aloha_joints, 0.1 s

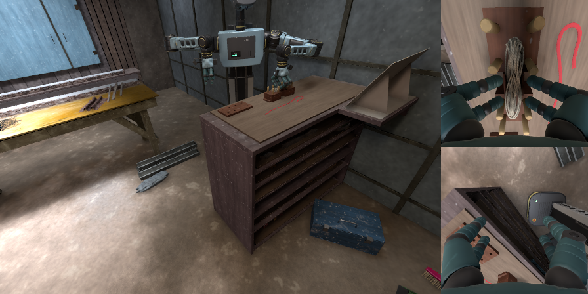R joints 108 61 -98 122 -78 93 60, 398 -215 1028, 0 0 -100, -100 0 0, 89, tips 18 -53 131, 19 53 131, -19 53 131, -19 -53 131. L joints 64 63 -65 123 -99 98 92, 399 230 947, 0 0 -100, 82 57 0, 31, tips 19 24 109, 19 -23 110, -19 -24 110, -19 24 110. Torso joints 696. Base. Camera 1682 -66 1403, -82 -8 -57, -4 100 -8
[1.121, 1.092, -1.132, 2.145, -1.727, 1.711, 1.607, 0.28, 0.019, 0.024, 0.109, 0.019, -0.023, 0.110, -0.019, -0.024, 0.110, -0.019, 0.024, 0.110, 1.890, 1.073, -1.705, 2.121, -1.366, 1.617, 1.039, 0.80, 0.018, -0.053, 0.131, 0.019, 0.053, 0.131, -0.019, 0.053, 0.131, -0.019, -0.053, 0.131, 0.696, 0.000, 0.000, 0.000]

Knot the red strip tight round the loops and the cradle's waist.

[1.121, 1.091, -1.131, 2.145, -1.727, 1.711, 1.607, 0.30, 0.019, 0.025, 0.109, 0.019, -0.025, 0.110, -0.019, -0.026, 0.110, -0.019, 0.025, 0.110, 1.890, 1.073, -1.705, 2.121, -1.366, 1.617, 1.039, 0.80, 0.018, -0.053, 0.131, 0.019, 0.053, 0.131, -0.019, 0.053, 0.131, -0.019, -0.053, 0.131, 0.696, 0.000, 0.000, 0.000]
